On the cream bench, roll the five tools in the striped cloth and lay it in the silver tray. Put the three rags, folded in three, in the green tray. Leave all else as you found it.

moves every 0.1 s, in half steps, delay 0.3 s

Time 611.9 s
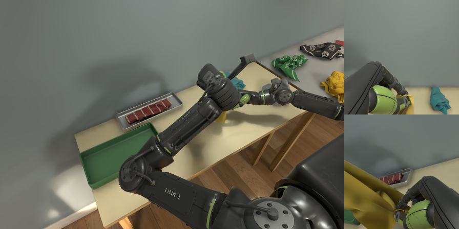C548 R558659401420538453449500586000t516540623i517555625m507545563r490543556l478542551e678646372 L543612392548565559566518427000t516461625i518448626m506455563r490457556l478459551e482626308

hold
hold
L497496497
hold
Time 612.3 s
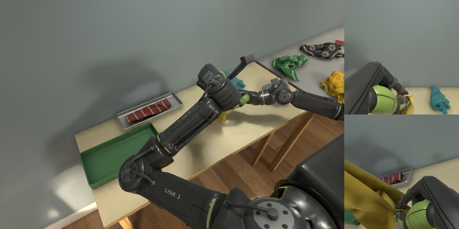C548 R558659401420538453449500586000t516540623i517555625m507545563r490543556l478542551e678646372 L543612392548565559566518427000t516461625i518448626m506455563r490457556l478459551e482626308

hold
hold
Rt500509497
Rt500504498i500496498m500500502r500499502l500499501
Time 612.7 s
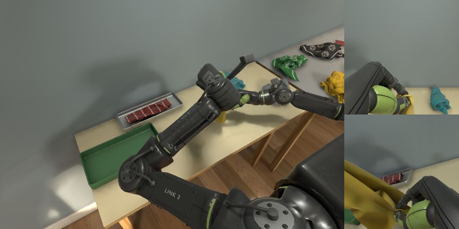C548 R558659401420538453449500586000t516540623i517555625m507545563r490543556l478542551e678646372 L542612392548565559566518427000t516461625i518448626m506455563r490457556l478459551e482626308

Rt499492500i498507500m500498504r500499504l501499503
Rt499484501i498515501m500499509r501496507l501497506
Rt499482501i498516501m500499505r500498508l501498505
Rt500488501m500500503l500499503
